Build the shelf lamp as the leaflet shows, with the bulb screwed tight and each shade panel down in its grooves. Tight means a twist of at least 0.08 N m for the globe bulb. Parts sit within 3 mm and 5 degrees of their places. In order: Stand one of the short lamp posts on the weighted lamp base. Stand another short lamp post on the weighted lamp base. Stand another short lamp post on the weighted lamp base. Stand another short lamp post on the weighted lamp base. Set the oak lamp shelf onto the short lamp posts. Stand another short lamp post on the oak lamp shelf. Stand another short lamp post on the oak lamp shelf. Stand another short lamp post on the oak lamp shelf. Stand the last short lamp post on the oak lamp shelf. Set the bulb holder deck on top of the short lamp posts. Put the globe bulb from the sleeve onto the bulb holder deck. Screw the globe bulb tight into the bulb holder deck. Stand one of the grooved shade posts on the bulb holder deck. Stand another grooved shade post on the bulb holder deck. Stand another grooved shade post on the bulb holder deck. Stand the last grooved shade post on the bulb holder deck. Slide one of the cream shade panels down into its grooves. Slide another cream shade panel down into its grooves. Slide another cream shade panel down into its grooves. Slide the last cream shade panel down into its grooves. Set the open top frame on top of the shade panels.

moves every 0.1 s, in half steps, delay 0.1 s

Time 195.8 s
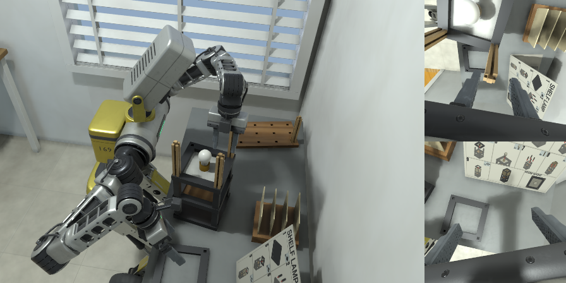C545 R485732378550587493531475408110e404731370 L520704451497598482598499480046e511675528

L572502584497460497500
L572510584497460497500
L573512586499458499500e511506579
L573512586499458499500e503504572
L573510586499458499500e502508568
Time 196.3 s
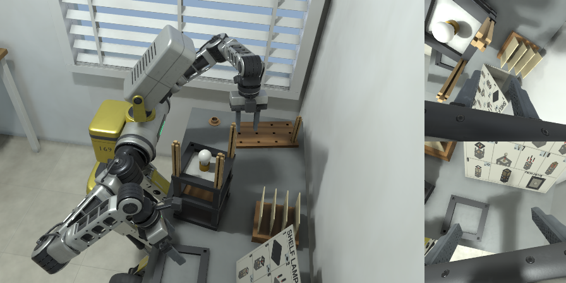C545 R485732378550587493531475408110e404731370 L539706474506598481598497518046e514677549

L573510586497458497500e500512564
L573510586497460497500e499512559
L573510586499460499500e497512552
L573510586499458499500e497512544
L573512586499458499500e495514540
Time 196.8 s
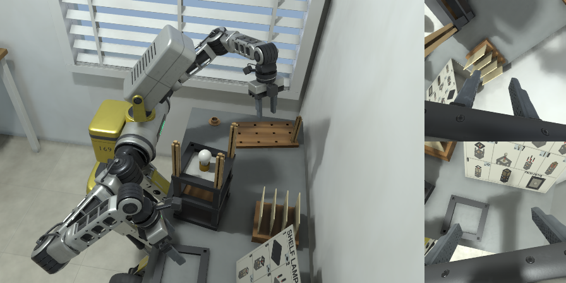C545 R485732378550587493531475408110e403731370 L558709497515597482584497554046e514680564

L572512587499458499500e497514535
L570518586497460497500e498516534
L569524584498460496500e499516530
L570532583500460497500
L569538582499462499500
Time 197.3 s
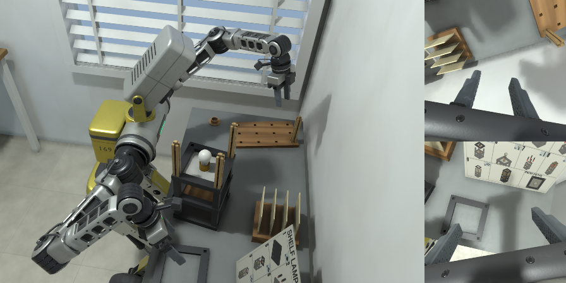C545 R485732378550587493531475408110e404731370 L577715520523597488558497581046e514685573

L566548579499462499500
L563554576497464497500
L559560572497466497500e507526515
L556568569499466499500
L553574564500470497500
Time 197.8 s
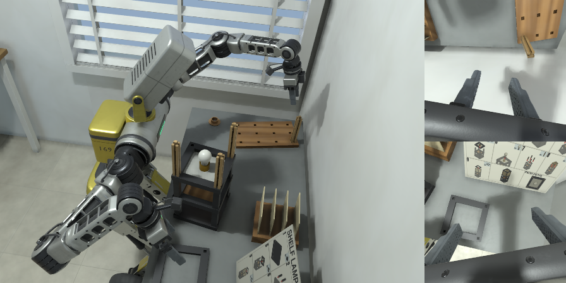C545 R485732379550587493531475408110e404731370 L593730541526596494529498596046e516692577

L550578561500472497500
L547582558499472499500
L544586555499474499500
L544588553500476497500e517538494
L541582550498476496500
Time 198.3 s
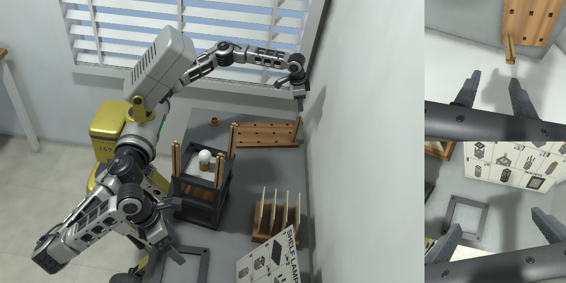C545 R485732378550587493531475408110e404731370 L604750555528596499506499600046e519701578

L534566540499480499500
L523548530499486499500
L512524514
hold
hold
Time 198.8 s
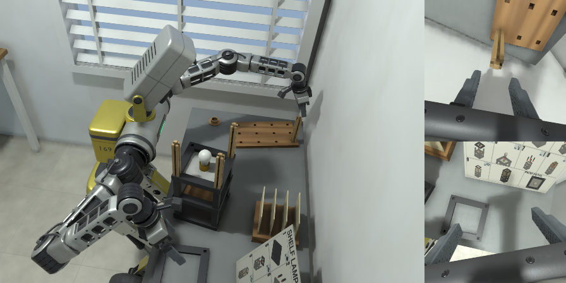C545 R485732378550587493531475408110e403731371 L610763563530596502493500600046e523710575

L501500499
hold
L500500500
L500502500
L500514500500498500500
L500532497
L500548497
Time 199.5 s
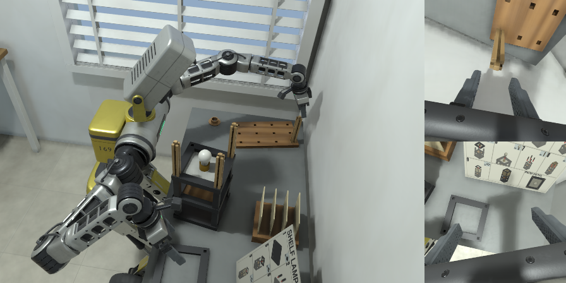C545 R485732378550587493531475408110e403731370 L610765563530595502493500600046e523710575

L500556500500500503500
L500560500
L501558499500500500500
L500548500e501516499
L500536500
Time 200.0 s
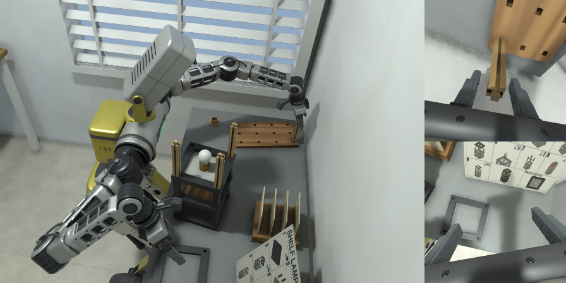C545 R485732378550587493531475408110e403731370 L610780563529596502492500600046e524717575

L500518500
hold
hold
L500500500500500500460
L500500500500500500460
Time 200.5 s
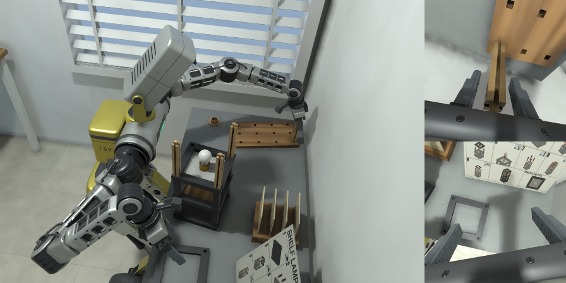C545 R485732378550587493531475408110e403731370 L610783563529596502493500600046e525719574

L500500500500500500463
hold
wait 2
L500482500
L494462497500504500500
L468448481504526504500
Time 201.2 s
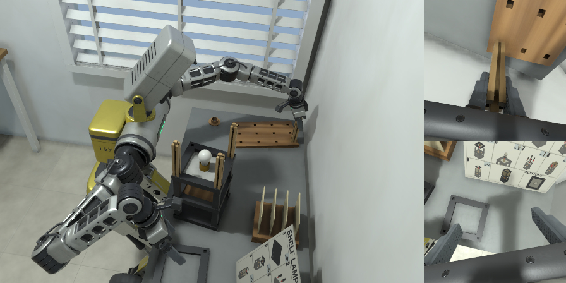C545 R485732378550587493531475408110e403731370 L610780562529596502494500600021e524717575

L440446465510550510500
L422444457513562512500e469452542
L417442454513566512500e470452535
L415442453513568512500
L415442453515570514500
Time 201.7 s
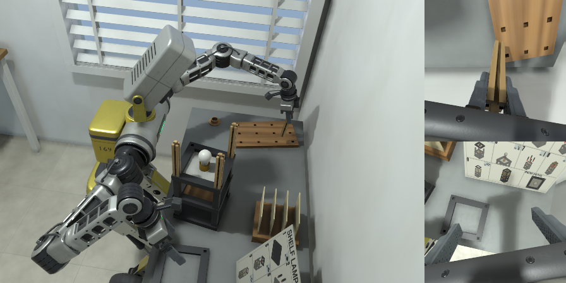C545 R485732378550587493531475408110e404731370 L591765551520598499546491588021e516705585

L415442453513570512500
L415440453510568512500
L414440454510568512500e483470506
L415440453510570512500e486468500
L415442453507570513500e490472496
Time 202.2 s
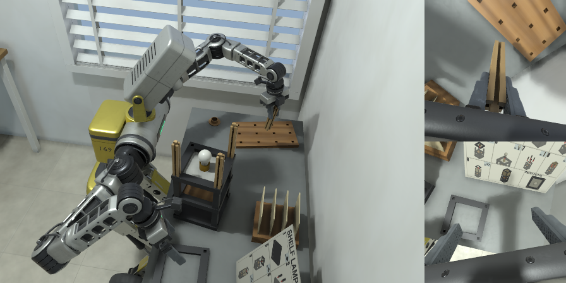C545 R485732378550587493531475408110e404731370 L569749539510599500590491543021e511698588

L415442453506570514500e491474495
L415442453505570513500e495474490
L415440450503570511500e497474486
L414442451502572513500e500476483
L415442453500572514500e501476479
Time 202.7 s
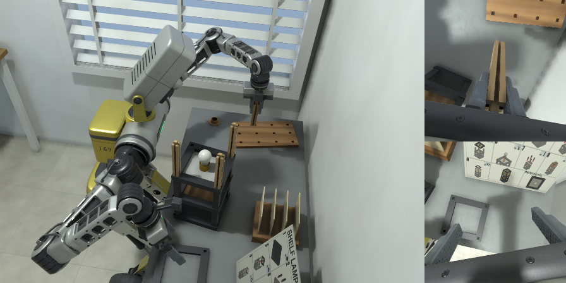C545 R485732378550587493531475408110e404731370 L549735527501600501599499486021e510692587

L415442453499570516500e502474474
L414442451498570514500e505474469
L415442453498570514500e506474464
L417442454496570516500e507474460
L415444453496570516500e509476456
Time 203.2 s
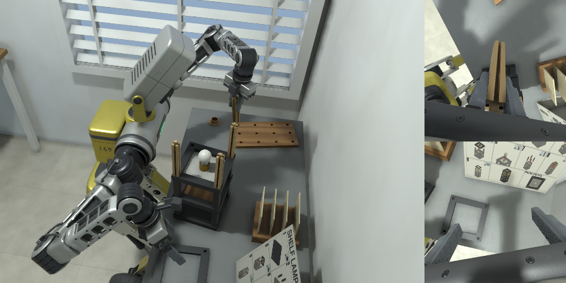C545 R485732379550587493531475408110e404731370 L527720514490599503570509429021e510686580

L415450453496570516500e509476450
L415464453495570514500e511482450
L415480453491570516500e514490450
L414502454489568517500e519502451
L417516454489566517500e521510448
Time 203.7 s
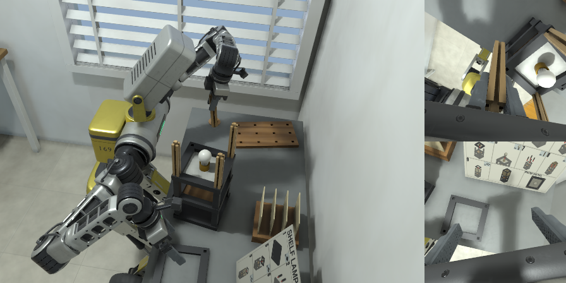C545 R485732379550587493531475408110e403731370 L502711500478597508504509400021e514680564

L424526458488562516500e523514450
L437532465489552514500e521516457
L463532478492530509500
L487528493
L500516500
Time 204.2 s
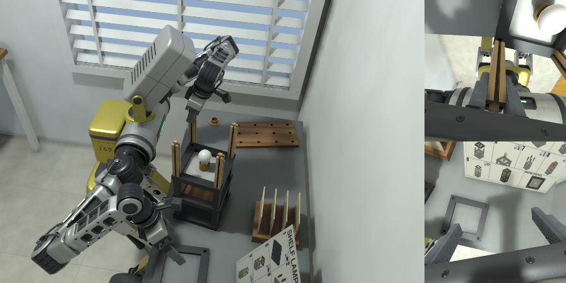C545 R485732378550587493531475408110e404731370 L488717493473596510467500406021e518683556

hold
hold
hold
L500502500
L500504500
L501508499
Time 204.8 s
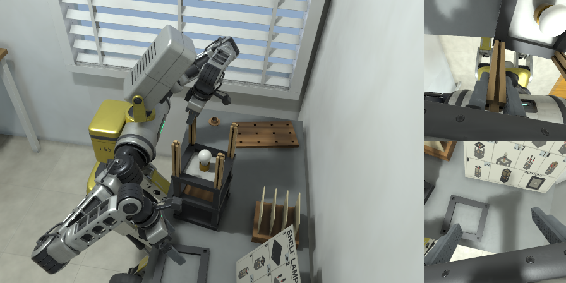C545 R485732378550587493531475408110e404731370 L489719493473596509467500406021e519685556

L500510497
L500512497
L500510500501500499500
L501510501
L500512500
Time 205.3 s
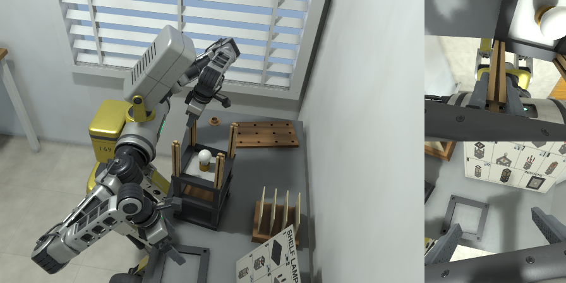C545 R485732378550587493531475408110e404731370 L489722493473596510467500406021e520686556

L500512500
L500508500
L500500500
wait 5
L500500500500500500524
hold
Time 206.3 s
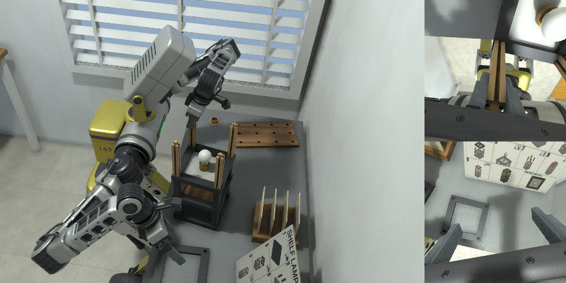C545 R485732378550587493531475408110e404731370 L489723493473596510467500405021e520687556

hold
hold
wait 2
R488488489 L500476500
R477472475501500501491e494492503 L503450500499498501500
R464452460502502504500e487472505 L512428508489494509500
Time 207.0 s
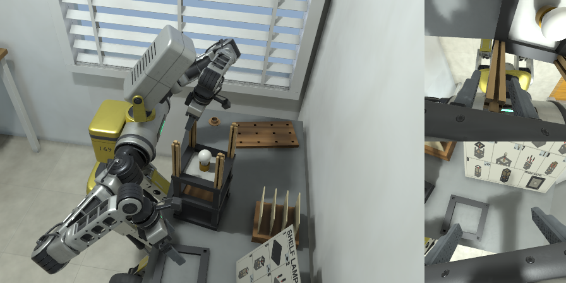C545 R483730377549587493531475408110e403730371 L489720493473596509467500405045e519685555

R456436450503502506478e483454506 L523418516479488516500
R462420450503502506500e496442502 L532410525471484519500e497504530
R470412453503502506466e510434495 L533408523471482519500e489506553
R486414462502502507500e521430492 L532414522472482521500e484500549
R496418472e532434489 L527418520475484518500e487500534
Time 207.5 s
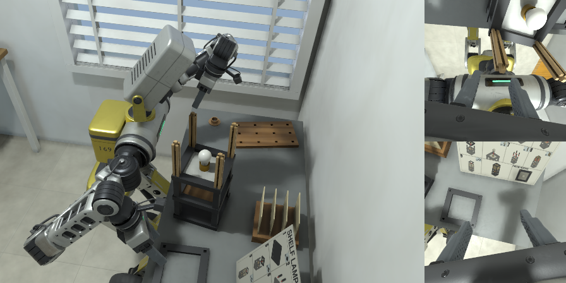C545 R474711364545589495531479407076e403715371 L496697497460590485482476405045e516686568

R504420476502502504477e531430496 L528436523478482515500e490506534
R506422479502502504500e519418512 L531464532482476513500e487518551
R511422483502502504486e506400531 L532484544485470513500e483526564
R521416484503502506500e510378551 L538510558489460512500
R535412486503502506487e529368563 L543534571495450511500
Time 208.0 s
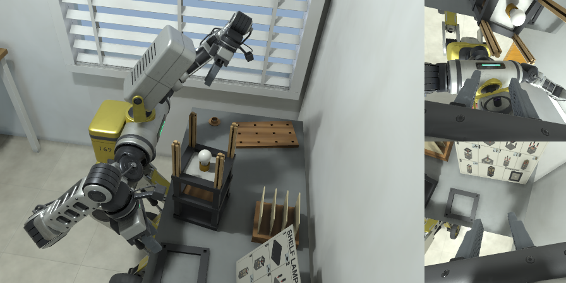C545 R476690359541591496531483406039e408690376 L504685506455580459507458410045e512691583

R562428498502502504500e555390549 L547546578496446513500
R582454509502504504500 L546546579495446511500
R577480509502504504500 L547548578495448511500
R558494508502502504500 L546550577497448511500
R531500505 L536564570511456505500
